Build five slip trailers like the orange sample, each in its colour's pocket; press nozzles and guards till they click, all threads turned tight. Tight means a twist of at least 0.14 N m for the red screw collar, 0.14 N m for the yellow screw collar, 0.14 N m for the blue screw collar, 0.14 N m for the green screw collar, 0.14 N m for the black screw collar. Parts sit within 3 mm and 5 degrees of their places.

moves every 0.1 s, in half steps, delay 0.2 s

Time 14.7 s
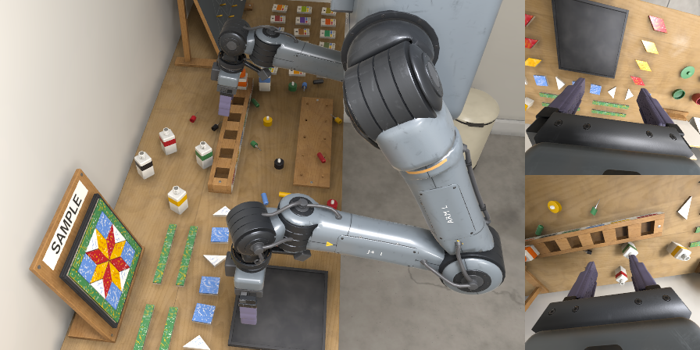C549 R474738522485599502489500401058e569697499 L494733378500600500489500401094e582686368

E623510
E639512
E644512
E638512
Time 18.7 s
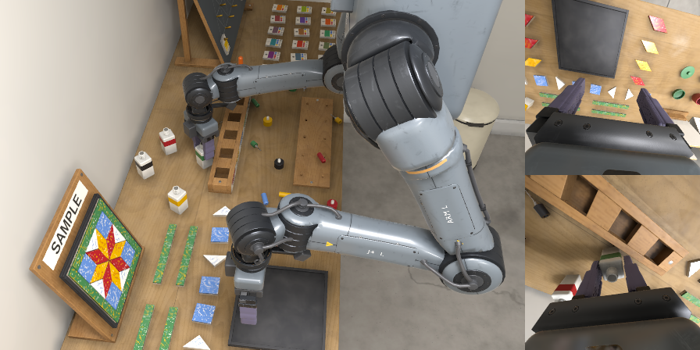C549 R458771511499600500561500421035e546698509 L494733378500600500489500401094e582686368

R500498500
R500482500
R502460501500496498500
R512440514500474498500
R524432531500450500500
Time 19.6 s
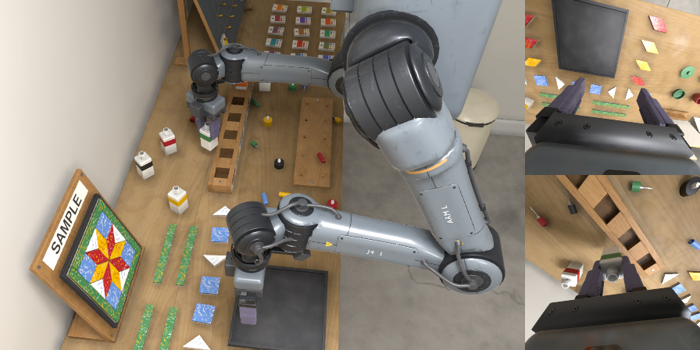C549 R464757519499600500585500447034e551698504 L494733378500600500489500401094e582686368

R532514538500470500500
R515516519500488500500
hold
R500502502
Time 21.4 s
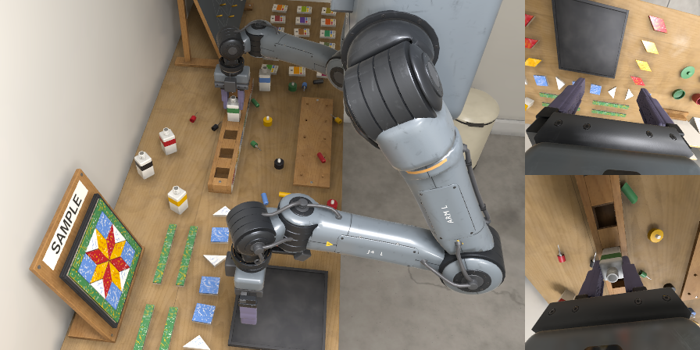C549 R478764552500600500599500489034e551698511 L494733378500600500489500401094e582686368

R500502500
R500510500
R500518500
R500520500
R500518500
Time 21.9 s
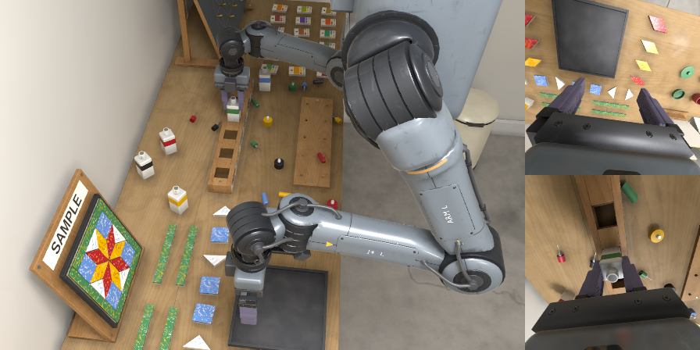C549 R478765552500600500599500489034e552698512 L494733378500600500489500401094e582686368

R500514500
R500508500
hold
hold
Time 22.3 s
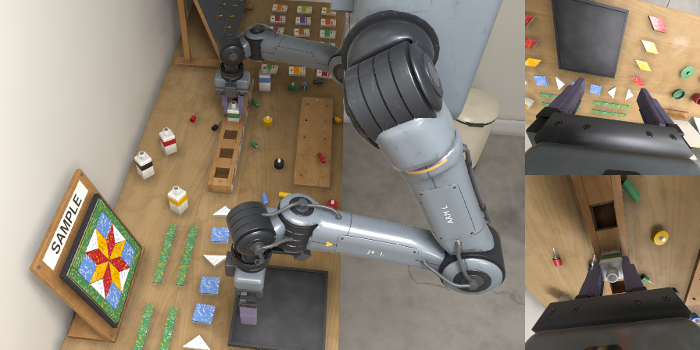C549 R478769552500600500599500489034e553698515 L494733378500600500489500401094e582686368

R500502500500500500523
hold
hold
hold
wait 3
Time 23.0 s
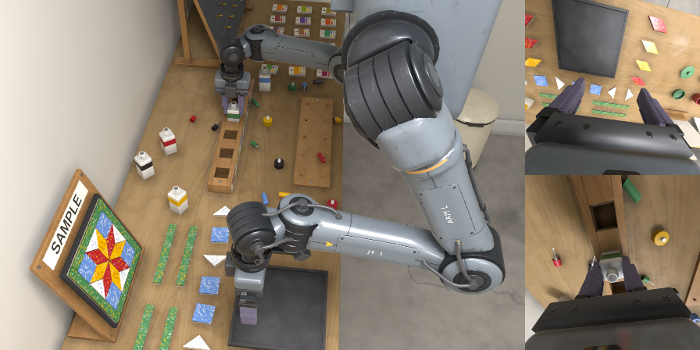C549 R478769552500600500599500489041e553698515 L494733378500600500489500401094e582686368

hold
R500490500500508500500
R500474500500524500500
R500454498500546500500
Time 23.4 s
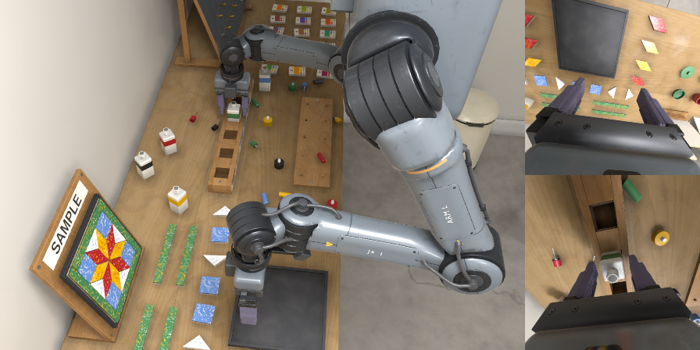C549 R478769552500600500599500489057e553698515 L494733378500600500489500401094e582686368

R500436498500572500500
R500432502500588500500
R504442509500594500500
R513458528500598498500
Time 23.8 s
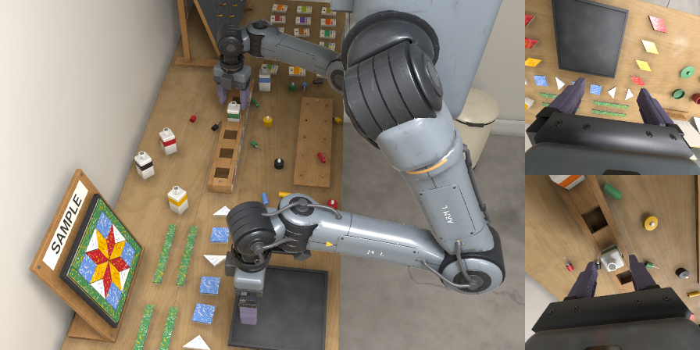C549 R478760552500600500589500455057e551698506 L494733378500600500489500401094e582686368

R524474546500598498500
R533486566502596500500
R543494582502596500500
R549500593500596500500
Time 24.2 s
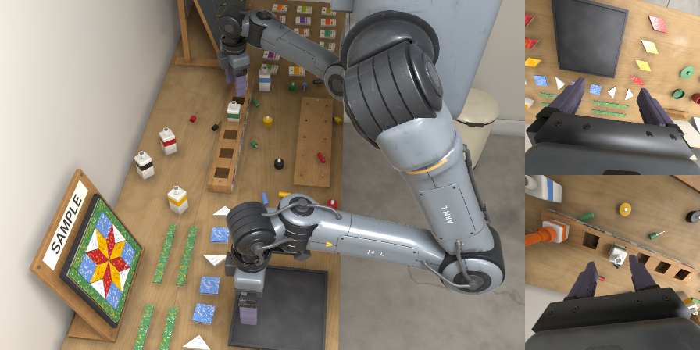C549 R480750558500600499534499406057e550698502 L494733378500600500489500401094e582686368

R548502597500596500500
R547504593500596500500
R544510586500596500500
R538520571501596498500
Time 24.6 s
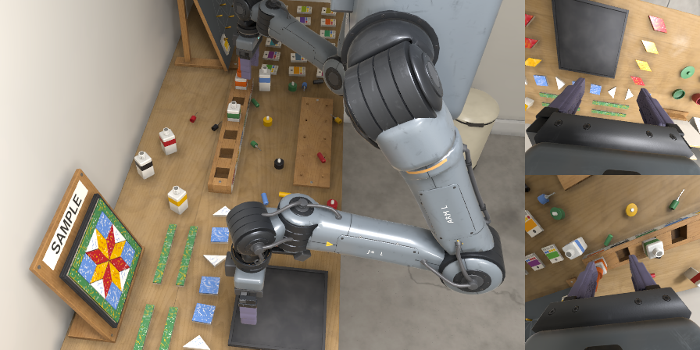C549 R491749578500600499460499408057e549698508 L494733378500600500489500401094e582686369

R528528555501594498500
R517532535500586500500
R508532515500574500500
R502528501502556500500
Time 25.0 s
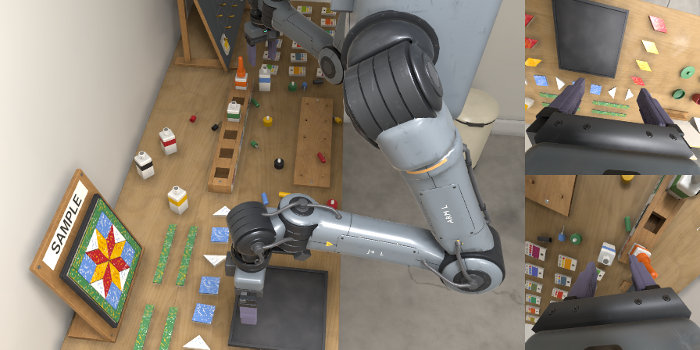C549 R499753594500600500408500460057e547697517 L494733378500600500489500401094e582686369

R500520500502536500500
R500512500500520500500
hold
hold
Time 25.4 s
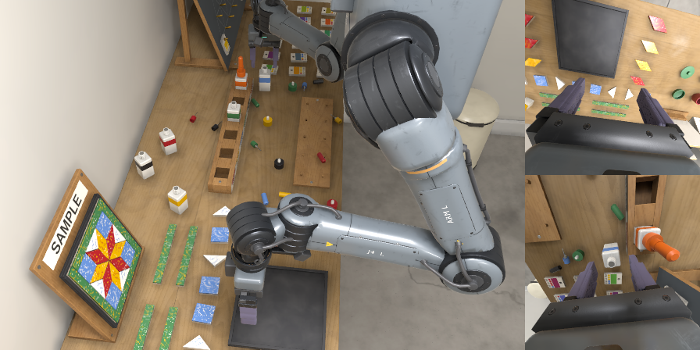C549 R500759596500600500400500504057e545697518 L494733378500600500489500401094e582686368

R500500498
hold
hold
R503504503
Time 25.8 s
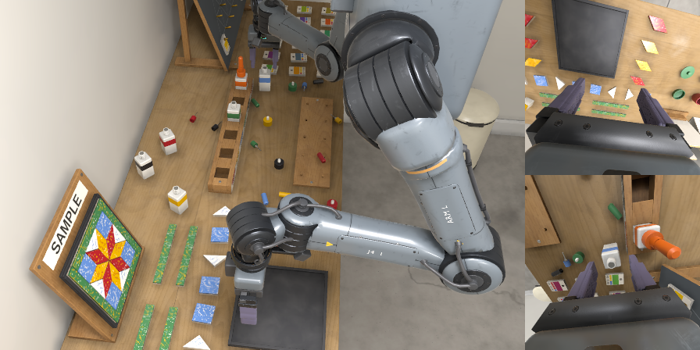C549 R500760596500600500400500507057e545697518 L494733378500600500489500401094e582686368

R505512505500498500500
R505526505
R503536503500498498500
R500538502
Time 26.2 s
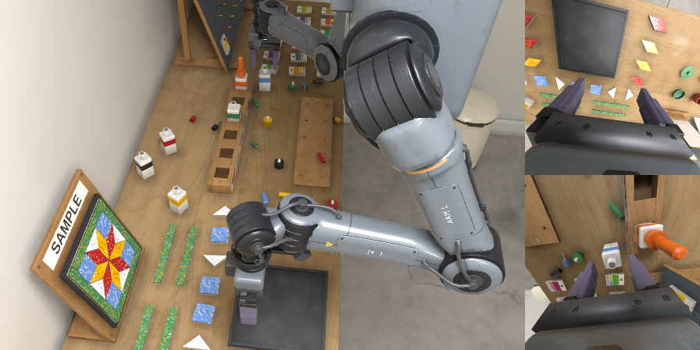C549 R501762596500600500400500506057e544697519 L494733378500600500489500401094e582686368

R500532502
R502524500
R500516500
hold
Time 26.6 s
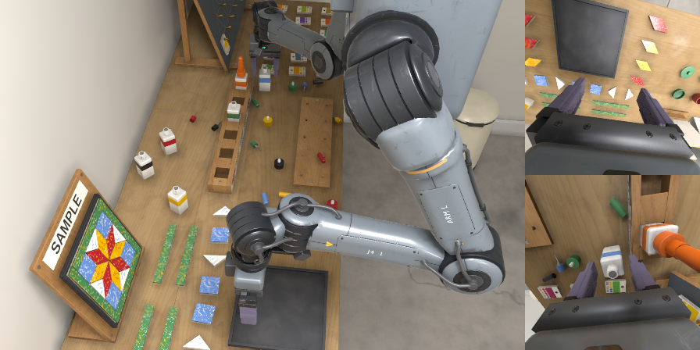C549 R501770597501600499400501506057e542696519 L494733378500600500489500401094e582686368

R500500500
hold
hold
R500500500500500500460
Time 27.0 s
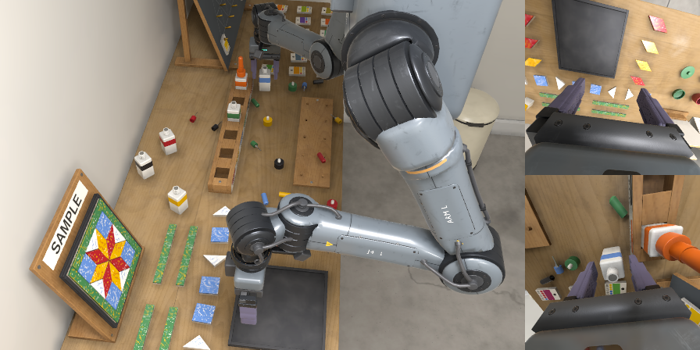C549 R501771597501600500400501506057e542696519 L494733378500600500489500401094e582686368

R500500500500500500460
R500500500500500500460
hold
R500500500500500500460
R500500500500500500460
R500500500500500500490
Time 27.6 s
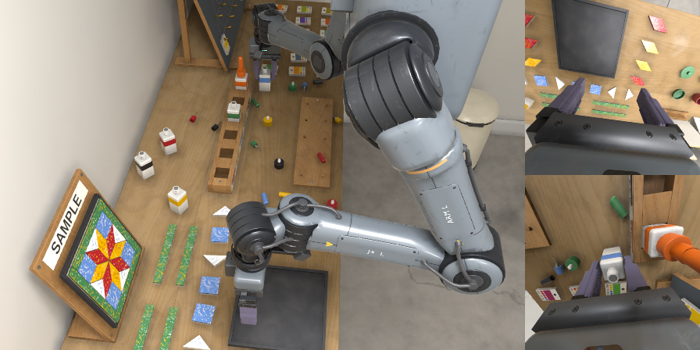C549 R501771597501600500400501506036e542696519 L494733378500600500489500401094e582686368

R500500500500500500490
R500496500500500500490
R500480500
R500456498500500502500
R496424491
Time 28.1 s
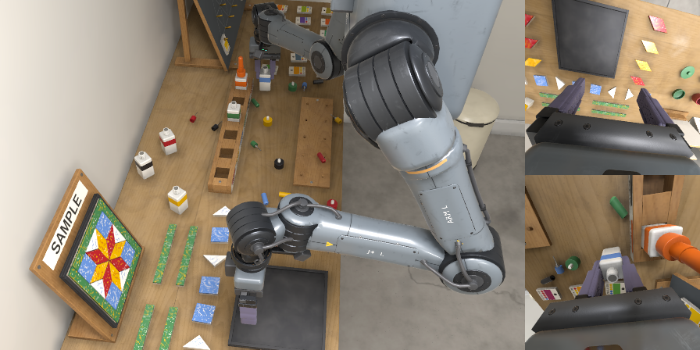C549 R501770597501600500400501506034e542696519 L494733378500600500489500401094e582686368

R490400476
R479400449
R469416425500502498500
R460444403
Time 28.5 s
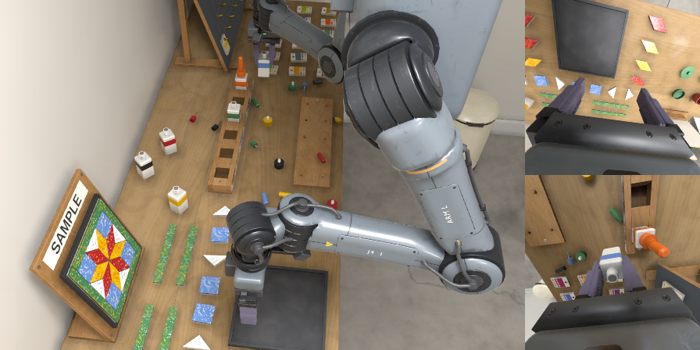C549 R499752593499600501400499506034e547697517 L494733378500600500489500401094e582686368

R455470390498504500500
R453488382
R452498380498504500500
R453504382
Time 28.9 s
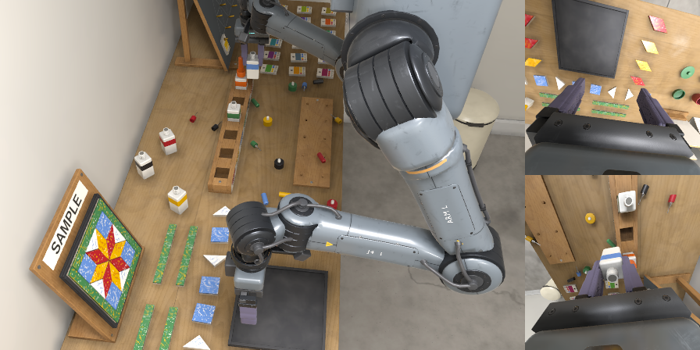C549 R490741571500600501400500508034e557698514 L494733378500600500489500401094e582686368

R453510384498504500500
R455528390
R460550405500502500500
R474568436500502500500
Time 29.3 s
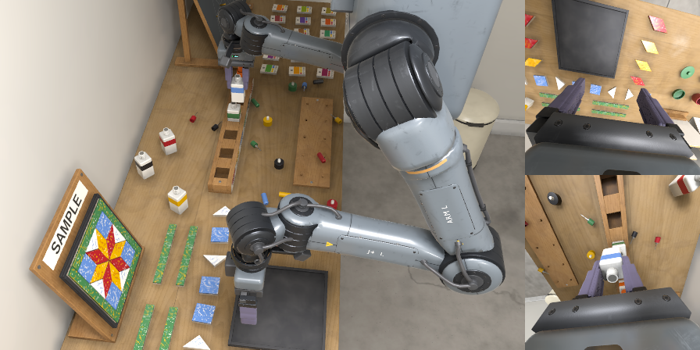C549 R480743545500600500401500510034e562698513 L494733378500600500489500401094e582686368

R489574472
R496558491
R498536499
R499516502
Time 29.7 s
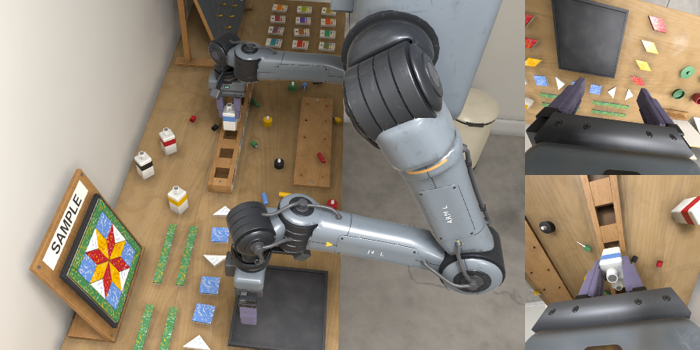C549 R476757533500600500401501511034e560698508 L494733378500600500489500401094e582686368

hold
hold
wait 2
R502504500
R503506497
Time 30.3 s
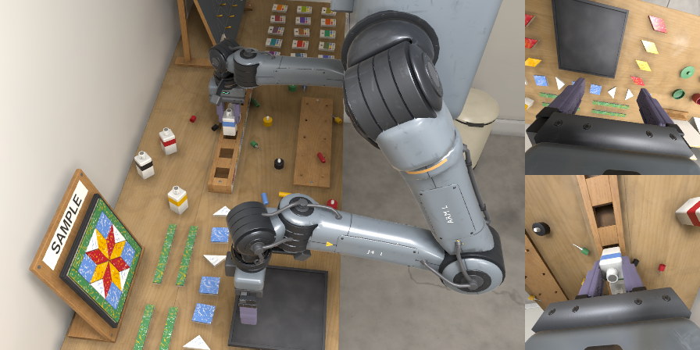C549 R475760533500600500401500511034e559698505 L494733378500600500489500401094e582686368

R501510498
R500512500
R500512500
R502510500
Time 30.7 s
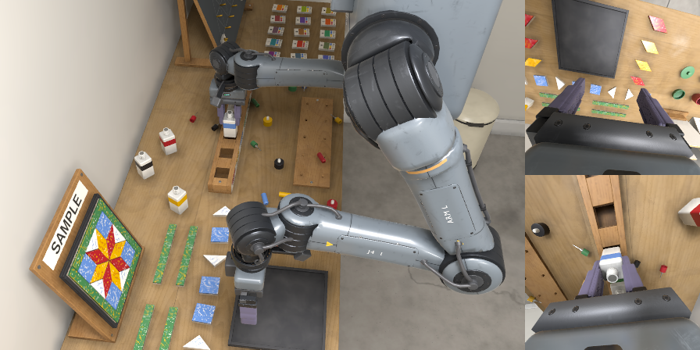C549 R476762533500600500401500511034e559698504 L494733378500600500489500401094e582686368

hold
R500502498
hold
R500500500
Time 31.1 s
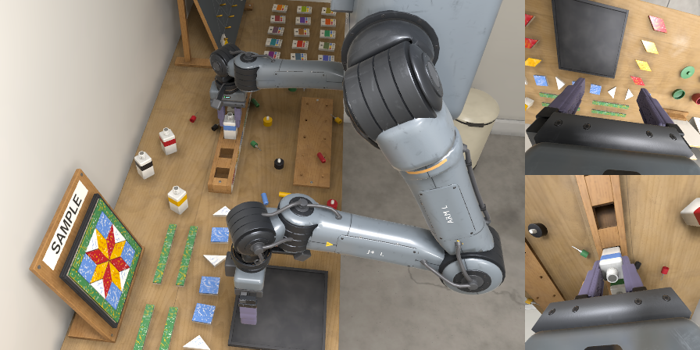C549 R476764533500600500401500511034e559698503 L494733378500600500489500401094e582686368

R500502500
R500510500
R500518500
R500520500
R500518500
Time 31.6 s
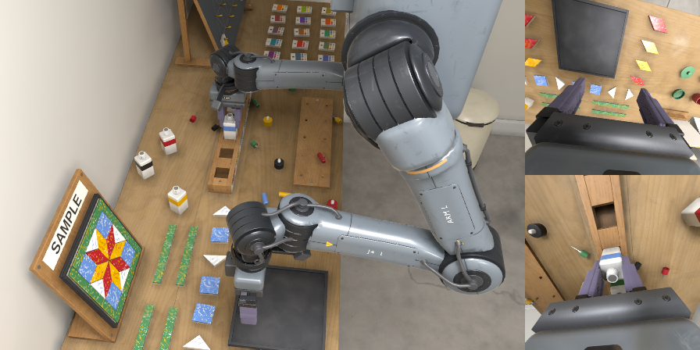C549 R476765533500600500401500511034e558698503 L494733378500600500489500401094e582686368

R500514500
R500508500
hold
hold
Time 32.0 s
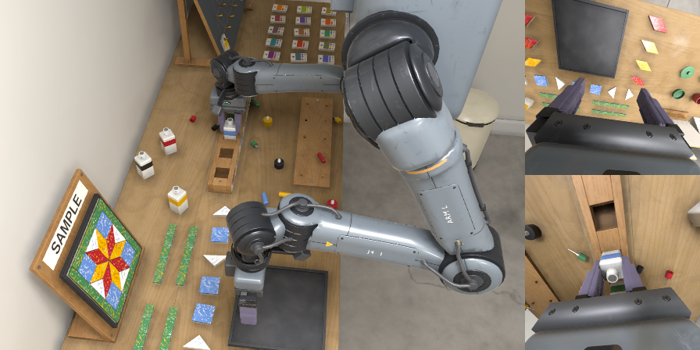C549 R476769533500600500401500511034e557698501 L494733378500600500489500401094e582686368

R500502500500500500523
hold
hold
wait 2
R500500500
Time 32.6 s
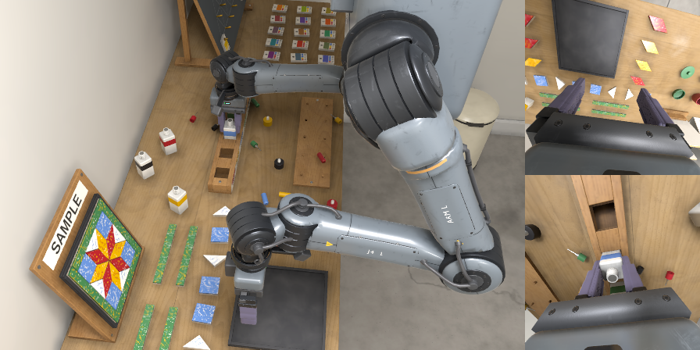C549 R476769533500600500401500511037e557698501 L494733378500600500489500401094e582686368

hold
hold
R500488500
R498468500
R479448497500484500500
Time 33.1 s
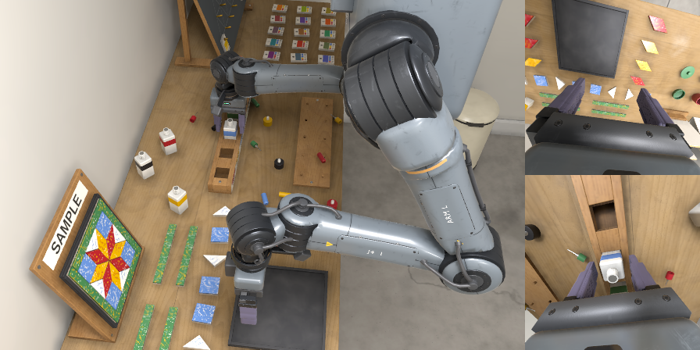C549 R476769533500600500401500511057e557698501 L494733378500600500489500401094e582686368

R448432490500456500500
R416440484500434500500
R392466479500424500500
R379488476500434500500
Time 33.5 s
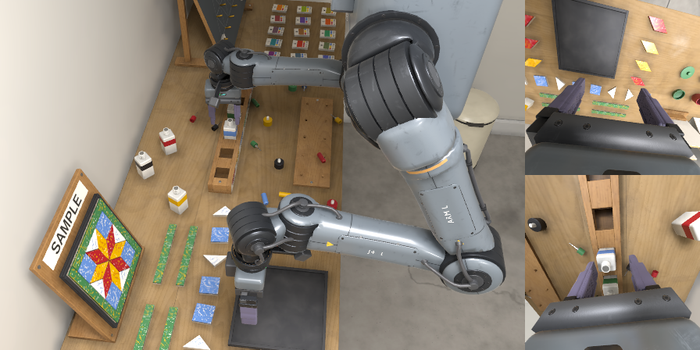C549 R470758532500600500400500495057e555698507 L494733378500600500489500401094e582686368

R377496477498460500500
R390504478498480500500
R409516481
R439524488
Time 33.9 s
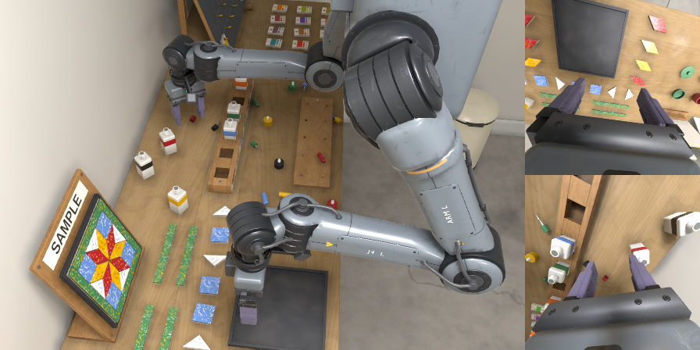C549 R445754527500600500413500451057e533696510 L494733378500600500489500401094e582686368

R472526495
R496522499
R502512500
hold
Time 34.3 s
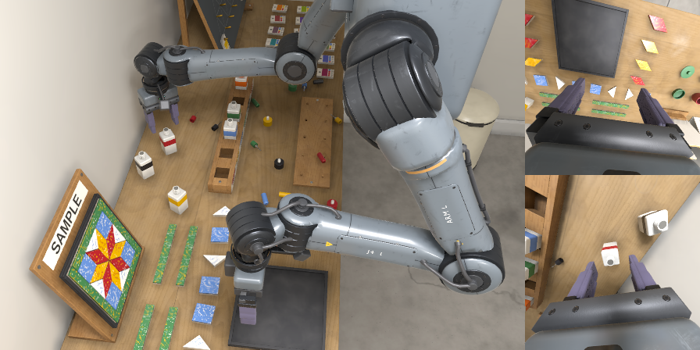C549 R430758524501600500415500448057e518690509 L494733378500600500489500401094e582686368

hold
hold
R503504503
R504512507
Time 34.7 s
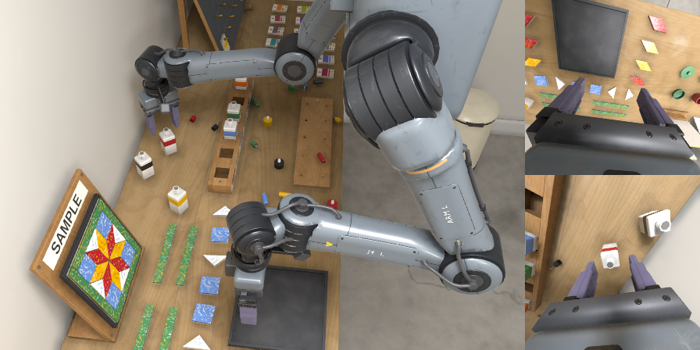C549 R430760524500600500414500448057e518690509 L494733378500600500489500401094e582686368

R504526507
R501536506
R501538504
R500532502502502501500
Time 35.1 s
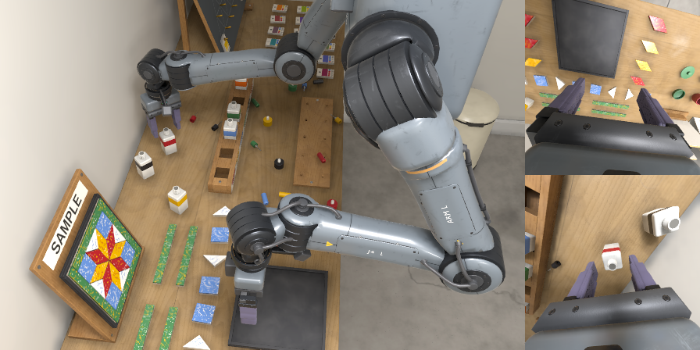C549 R431764525500600500414500448057e518690509 L494733378500600500489500401094e582686368

R500524500
R500516498500500500500
R500506500
hold
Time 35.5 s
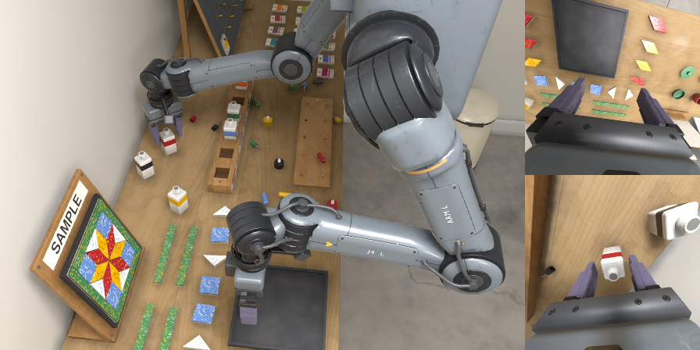C549 R431771525500600501414500449057e516690508 L494733378500600500489500401094e582686368

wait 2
R500500500500500500460
R500500500500500500460
R500500500500500500460
hold
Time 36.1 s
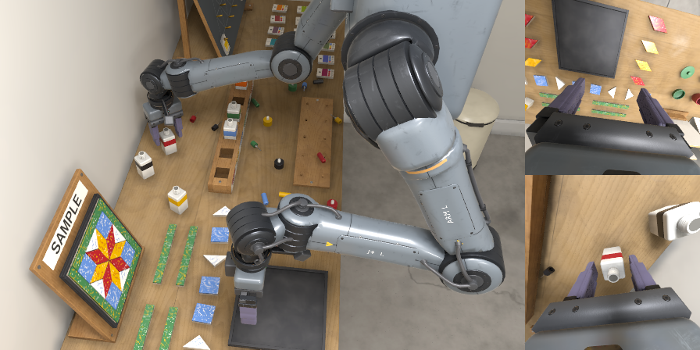C549 R431771525500600500414500449057e516689508 L494733378500600500489500401094e582686368

R500500500500500500460
R500500500500500500490
R500496500500500500490
R501480498500500500490
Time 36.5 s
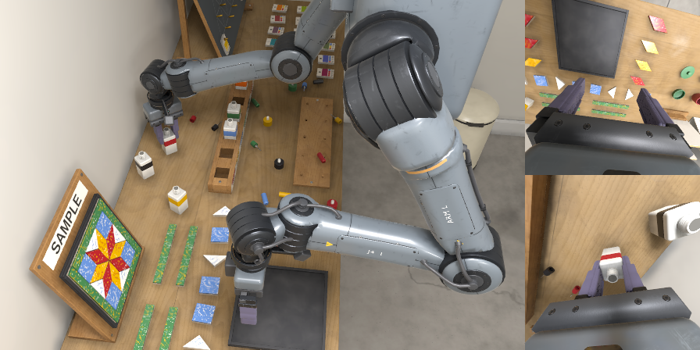C549 R431771525500600500414500449034e516689508 L494733378500600500489500401094e582686368

R507460494500498500500
R533444475500486500500
R563440454500468500500
R587462435500448498500
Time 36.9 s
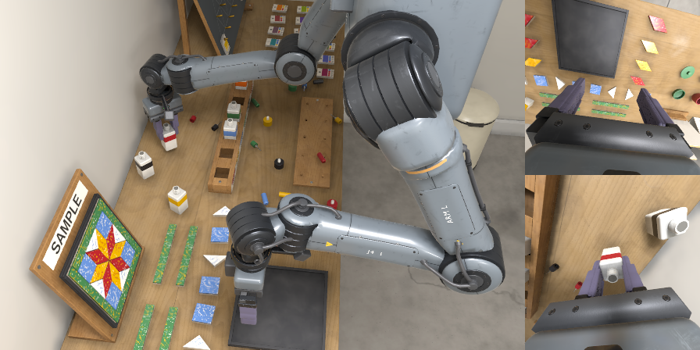C549 R433765524499600500415500447034e518691508 L494733378500600500489500401094e582686368

R597484427500434498500
R601496424500426498500
R599502424500426498500
R587506435498436499500
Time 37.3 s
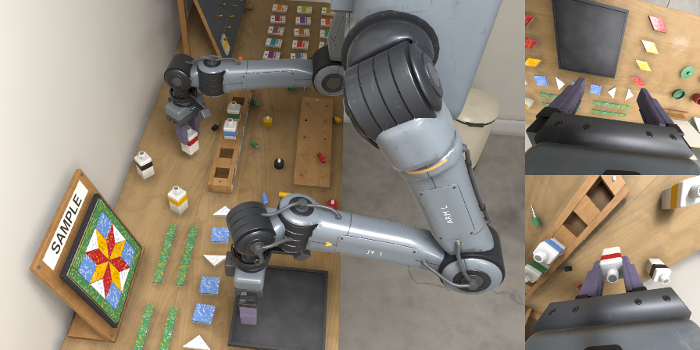C549 R452757510499600501444500417034e540697507 L494733378500600500489500401094e582686368

R570508448498450499500
R543512467500470500500
R519516485500488500500
R507510494
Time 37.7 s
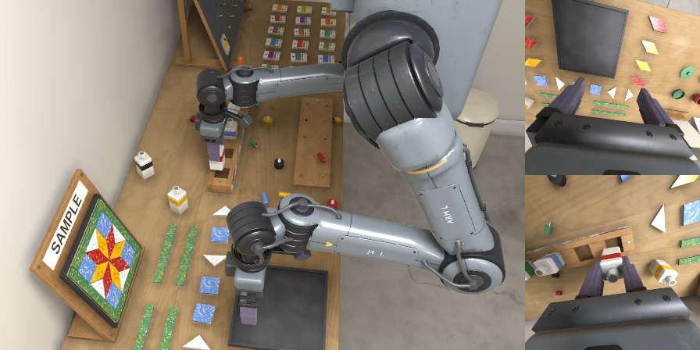C549 R470758496500600500486500401034e558698506 L494733378500600500489500401094e582686368

hold
R500500500500500500500
hold
hold
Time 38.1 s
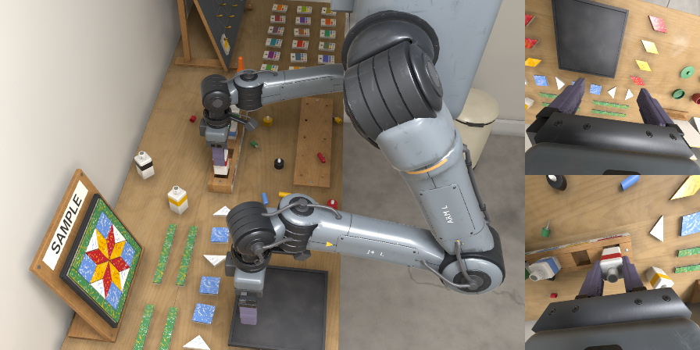C549 R471760495500600500488500401034e561698506 L494733378500600500489500401094e582686368

hold
R498500500
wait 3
R500504500
R502508500
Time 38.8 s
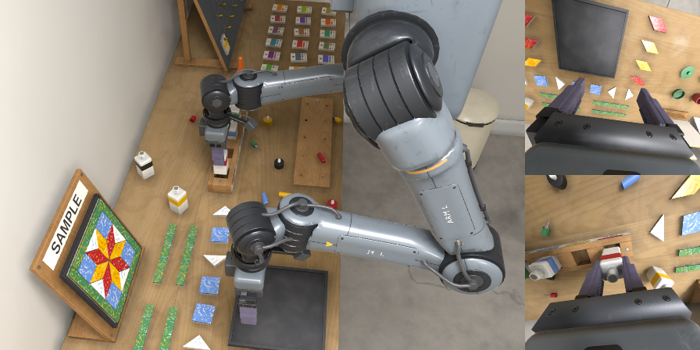C549 R471760495500600500488500401034e561698506 L494733378500600500489500401094e582686368

R502510500
R502512500
R500512500
R500512500
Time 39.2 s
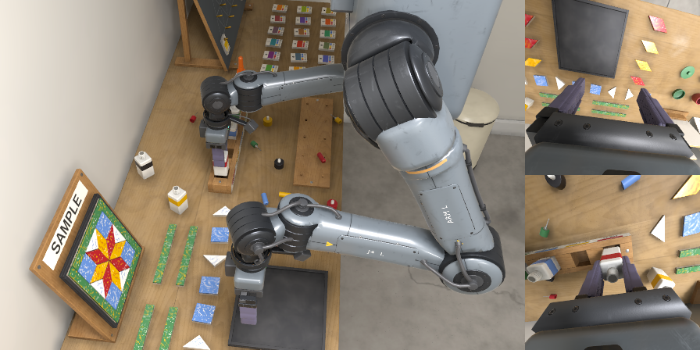C549 R471762495500600500488500401034e561698506 L494733378500600500489500401094e582686368

hold
hold
hold
R500510500
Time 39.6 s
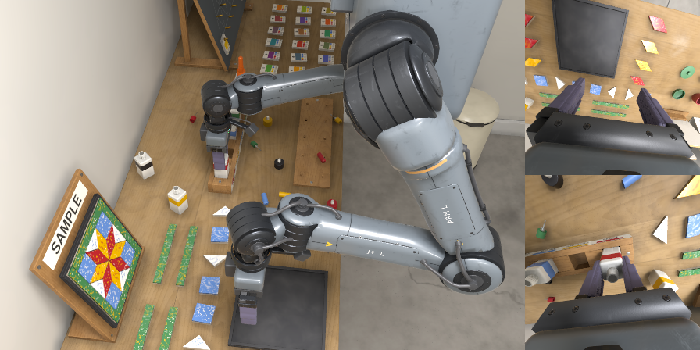C549 R471764495500600500488500401034e561698506 L494733378500600500489500401094e582686368

R500520500
R500522500
R500518500500500502500
R500512500
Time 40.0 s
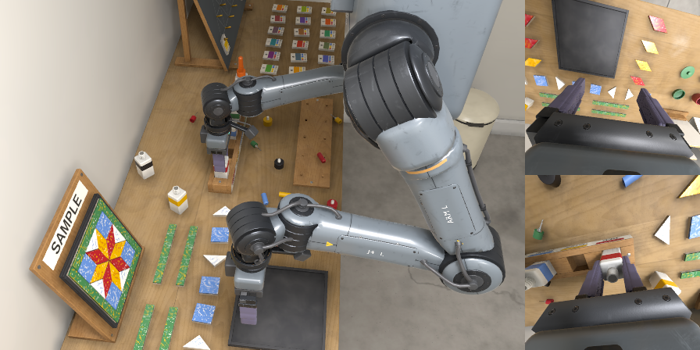C549 R471767495500600500488500401034e560698506 L494733378500600500489500401094e582686368

R500508500
R500504500
hold
hold
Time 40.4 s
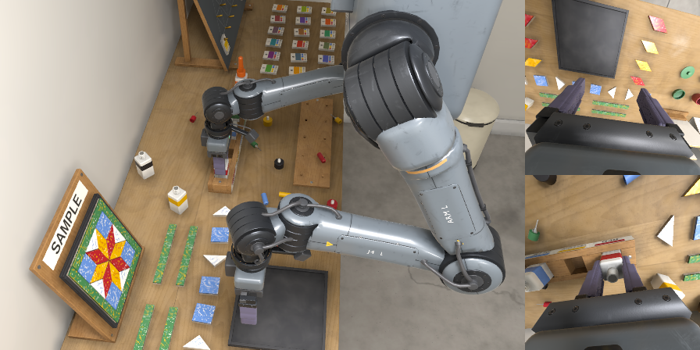C549 R471769495499600500488500401034e560698507 L494733378500600500489500401094e582686368

R500502500500500500523
hold
hold
hold
hold
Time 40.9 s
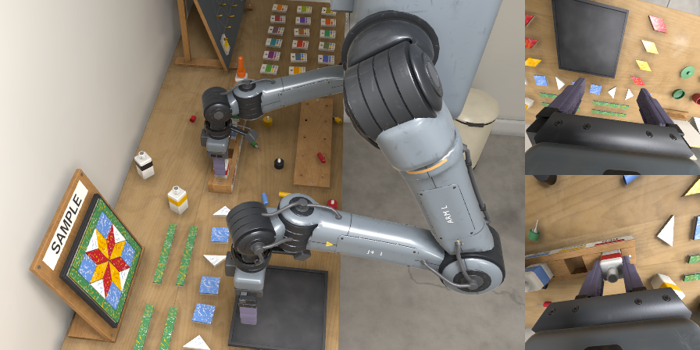C549 R471769495500600500488500401040e560698507 L494733378500600500489500401094e582686368

hold
R500490502500492500500
R500472502500478500500
R500452500500456500500
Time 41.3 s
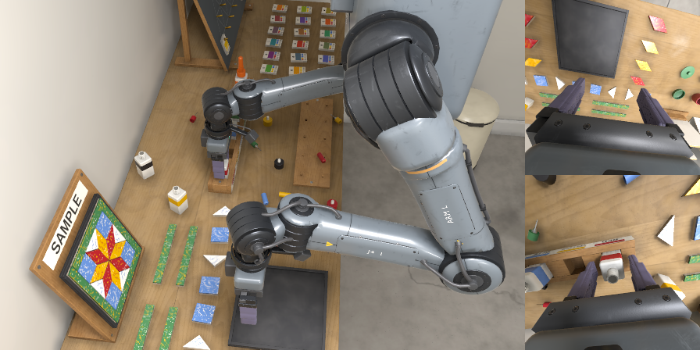C549 R471769495500600500489500401057e560698507 L494733378500600500489500401094e582686368

R500430498500430500500
R495426495500414500500
R487440489500408498500
R474460478500406498500
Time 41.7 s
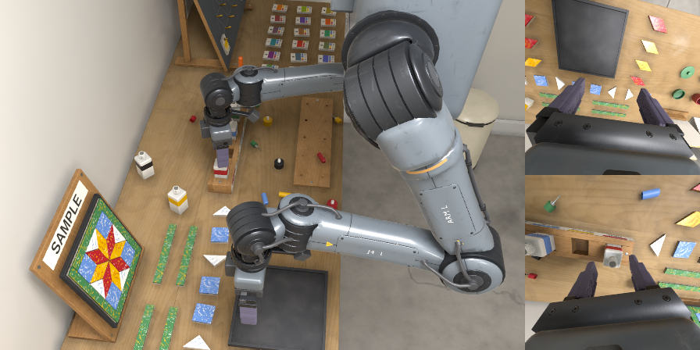C549 R471757495499600500531500405057e561698506 L494733378500600500489500401094e582686368

R458478463500404500500
R445490452500404500500
R436498441500406500500
R431502438500406500500
